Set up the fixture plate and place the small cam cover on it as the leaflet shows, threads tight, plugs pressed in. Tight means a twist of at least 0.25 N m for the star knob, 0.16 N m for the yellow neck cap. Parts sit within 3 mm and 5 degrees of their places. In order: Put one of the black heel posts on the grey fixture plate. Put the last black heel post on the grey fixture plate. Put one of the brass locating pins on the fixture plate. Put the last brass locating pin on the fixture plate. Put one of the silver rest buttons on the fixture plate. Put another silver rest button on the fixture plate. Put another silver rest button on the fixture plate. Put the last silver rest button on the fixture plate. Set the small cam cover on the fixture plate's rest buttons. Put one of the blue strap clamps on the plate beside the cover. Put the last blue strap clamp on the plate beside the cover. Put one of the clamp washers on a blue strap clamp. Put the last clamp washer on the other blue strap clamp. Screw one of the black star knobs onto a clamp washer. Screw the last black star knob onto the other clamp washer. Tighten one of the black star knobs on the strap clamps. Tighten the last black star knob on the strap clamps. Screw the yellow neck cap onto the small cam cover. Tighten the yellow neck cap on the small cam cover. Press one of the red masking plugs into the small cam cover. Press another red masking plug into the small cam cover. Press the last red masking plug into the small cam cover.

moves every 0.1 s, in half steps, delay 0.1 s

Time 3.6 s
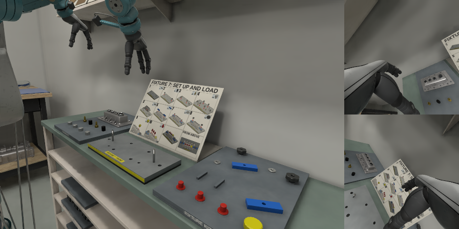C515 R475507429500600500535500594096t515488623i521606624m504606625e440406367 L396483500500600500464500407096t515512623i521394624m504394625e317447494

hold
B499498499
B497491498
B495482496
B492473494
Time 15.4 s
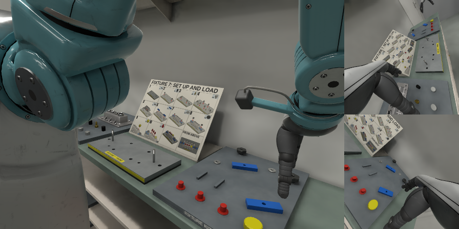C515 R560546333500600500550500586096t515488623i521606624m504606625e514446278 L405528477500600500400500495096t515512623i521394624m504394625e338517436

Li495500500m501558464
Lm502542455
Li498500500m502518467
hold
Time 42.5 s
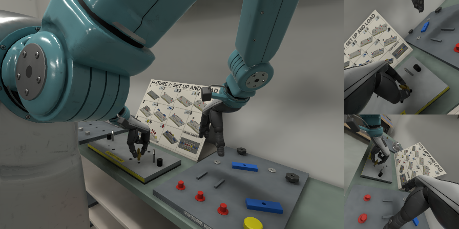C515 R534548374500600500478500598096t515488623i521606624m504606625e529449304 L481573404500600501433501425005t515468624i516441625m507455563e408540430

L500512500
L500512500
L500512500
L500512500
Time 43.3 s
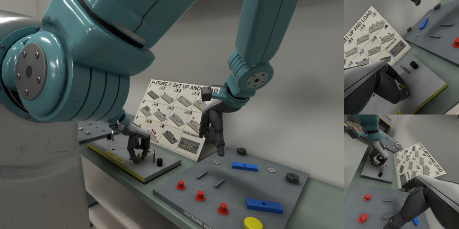C515 R534548374500600500478500598096t515488623i521606624m504606625e529449304 L481578404500600500433500425005t515468624i516441625m507455563e407542429

hold
L500502500498498499500t501491498i501509498
Lt500497499i500503499
L500500500499498502500t500501500i500499500
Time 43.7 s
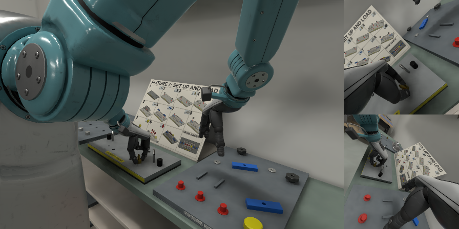C515 R534548374500600500478500598096t515488623i521606624m504606625e529449304 L481578404501600500434500425005t515468624i516441625m507455563e407543429

Lt500501500i500499500
Lt500502500i500498500
Lt500502500i500498500
L500490500t500505500i500493500m500500502
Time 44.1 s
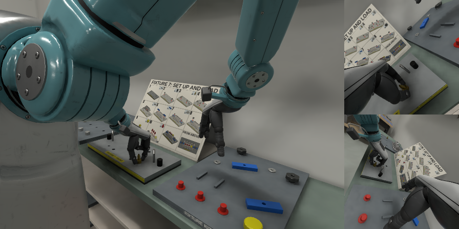C515 R534548374500600500478500598096t515488623i521606624m504606625e529449304 L481578404500600500435500424008t515470624i516439625m507455563e407543429

L496476502i499492500m500502504
L483464518501502498500m500501507
L466462538i500498500m500500506
L450466559500504500500m500500505e437474542
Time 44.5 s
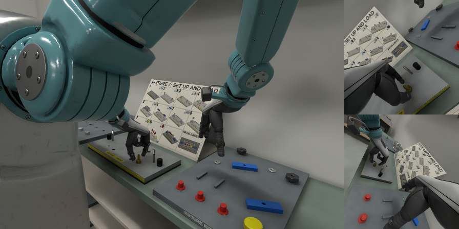C515 R534548374500600500478500598096t515488623i521606624m504606625e529449304 L480574405500600500434500425016t515475624i515431625m507457567e406541430

L439474573499506502500m500500504e414472545
L433480579500506500500e402476538
L431484580500506500500e395478530
L431488580500506500500m500500501e394476520
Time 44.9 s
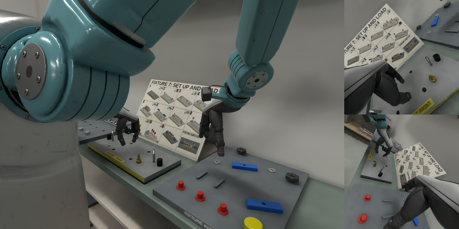C515 R534548374500600500478500598096t515488623i521606624m504606625e529449304 L465567422501600500431500428016t515475624i515431625m507457573e383535440

L431490580500506500500
L431492580499506502500
L431492580499506502500
L431494583500504500500
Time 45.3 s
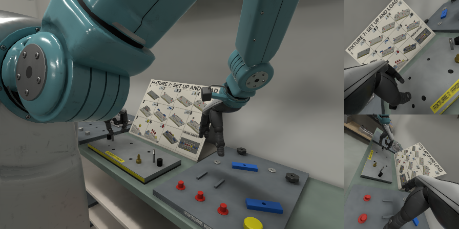C515 R534548374500600500478500598096t515488623i521606624m504606625e529449304 L451565439500600500428500431016t515475624i515431625m507457574e360529441

L431496583500504500500
L431498580500506500500
L431498580500506500500e430468478
L431498580500506500500e439468478
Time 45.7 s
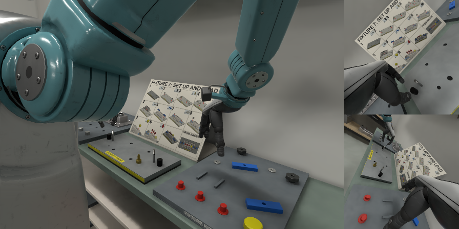C515 R534548374500600500478500598096t515488623i521606624m504606625e529449304 L436564457500600500425500434016t515475624i515431625m507457574e343523437

L431498583500506500500e452474479
L431500583500504500500e458478481
L431502580503504499500
L431504580503506499500
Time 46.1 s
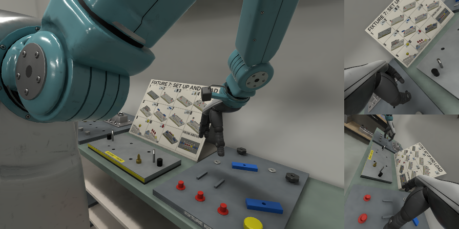C515 R534548374500600500478500598096t515488623i521606624m504606625e529449304 L421564475500600500422500437016t515475624i515431625m507457574e333518433

L431504580500506500500
L431504580500506500500
L431506580502506501500
L431508580502506501500
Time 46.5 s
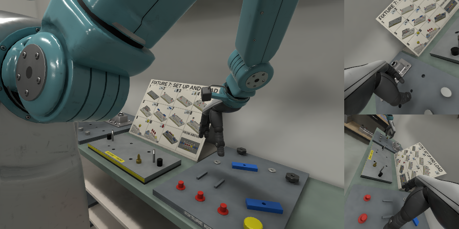C515 R534548374500600500478500598096t515488623i521606624m504606625e529449304 L406565492501600500420500441016t515475624i515431625m507457574e332517432

L432510581500506500500
L438514575500506500500
L443516567502504501500
L460518546
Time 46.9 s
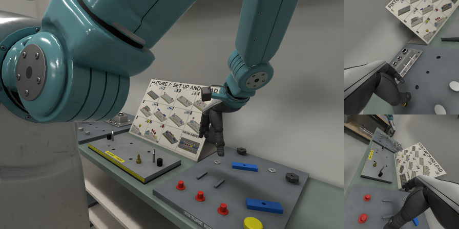C515 R534548374500600500478500598096t515488623i521606624m504606625e529449304 L392567509501600499417501444016t515475624i515431625m507457574e338520436

L475518527501502503500
L489512512
L498504503
hold
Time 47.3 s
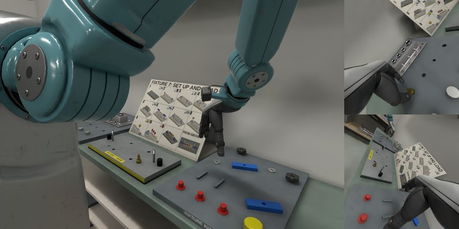C515 R534548374500600500478500598096t515488623i521606624m504606625e529449304 L387570514500600500416500445016t515475624i515431625m507457574e341521437

hold
hold
L499512502
L499522502
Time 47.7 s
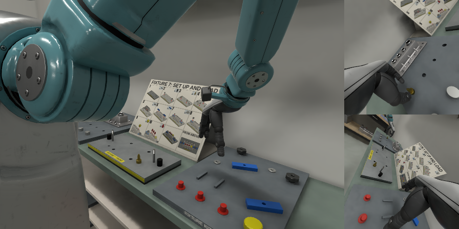C515 R534548374500600500478500598096t515488623i521606624m504606625e529449304 L388570514500600500416500445016t515475624i515431625m507457574e341520437

L502528501
L502528501
L500526500
L500524500
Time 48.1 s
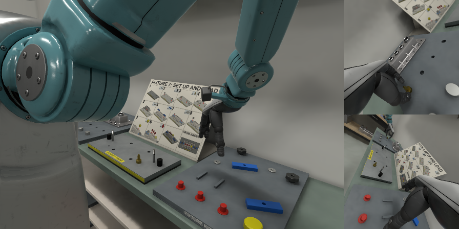C515 R534548374500600500478500598096t515488623i521606624m504606625e529449304 L388576515500600500416500445016t515475624i515431625m507457574e342523437

L500516500
hold
hold
hold
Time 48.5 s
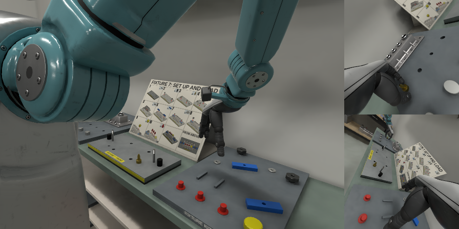C515 R534548374500600500478500598096t515488623i521606624m504606625e529449304 L388579515500600500416500445016t515475624i515431625m507457574e343524437

Lt500497500i500504500
hold
Lt500497500i500505500
Lt500497501i500505500
Li500505500
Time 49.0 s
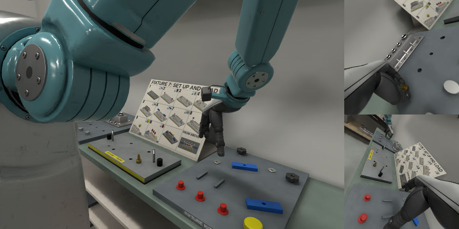C515 R534548374500600500478500598096t515488623i521606624m504606625e529449304 L388579515500600500416500445011t515472624i516435625m507457574e343524437

Lt500496500i500505500
Lt500495500i500505500
Lt500494500i500501500
Lt500497499i501504499
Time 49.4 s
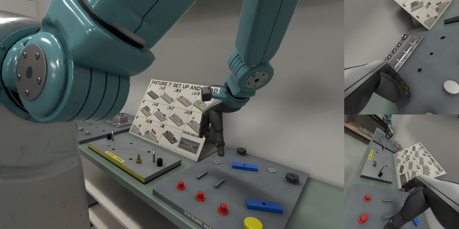C515 R534548374500600500478500598096t515488623i521606624m504606625e529449304 L388579515500600500416500445006t515469625i515439626m507457574e343524437

Lt501492497i502509497m500500498
Lt501488496i502515495m500500497
Lm500500497
Lt501487496i502514495m500500497
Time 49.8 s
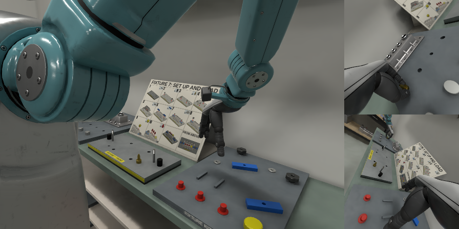C515 R534548374500600500478500598096t515488623i521606624m504606625e529449304 L388579515500600500416500445004t515468624i516441625m507457571e343524437

L500490500m500500497
L500474500m500500497
L497466485500502500500e476478493
L494468458500506500500m500500497
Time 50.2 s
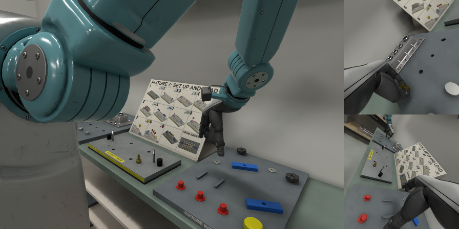C515 R534548374500600500478500598096t515488623i521606624m504606625e529449304 L388575514500600500416500445004t515468624i516441625m507456568e342523437

L505474431500512500500
L527478414500516500500m500500497
L546482409498516499500
L557488408498516499500m500499498
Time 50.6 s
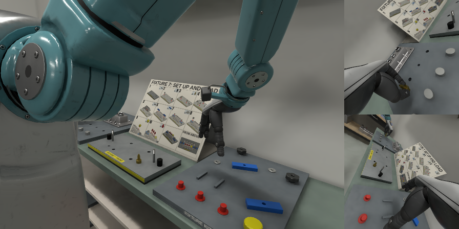C515 R534548374500600500478500598096t515488623i521606624m504606625e529449304 L391570499500600501412500453004t515468624i516441625m507456565e331518431

L561492410498516499500
L565494415498516499500
L569496417498516499500
L571496416498516499500
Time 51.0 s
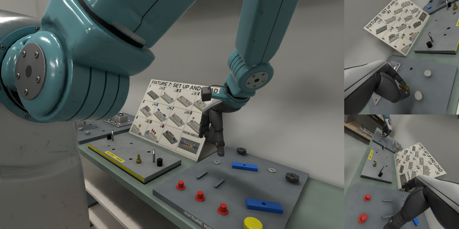C515 R534548374500600500478500598096t515488623i521606624m504606625e529449304 L406568478500600500406500465005t515468624i516441625m507455564e326517428

L570498418498516499500
L571500421500516500500e522510515
L573500422500516500500e527508520
L574500423498516499500e535516523
